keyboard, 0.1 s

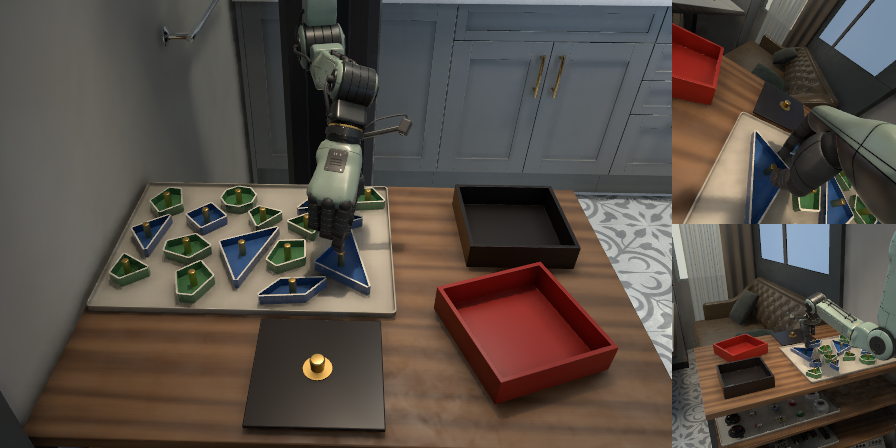R 11 635 769, -2 100 -6, -28 -6 -96, 10, tips 20 35 149, 21 77 150, 8 52 90, -13 48 80. Camera 707, 0 62 79, 100 0 0

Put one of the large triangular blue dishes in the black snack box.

> f1
